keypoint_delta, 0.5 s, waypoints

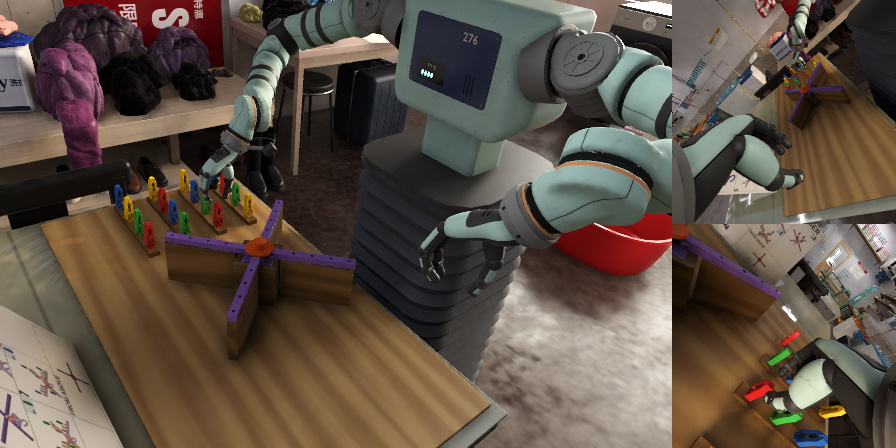R -212 602 973, 0 100 0, -79 0 -62, 15, tips 13 20 104, 13 58 105, 5 36 63. L 174 362 447, 0 100 1, 85 1 -53, 31, tips 12 -18 104, 18 -61 105, 4 -62 105. Base. Camera 703, 5 55 83, 100 -9 0

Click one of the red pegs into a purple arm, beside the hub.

R499518499503500502496500496t500500500i500499500m500500500 L500500500t500500500i500501500m500500500 B500500500
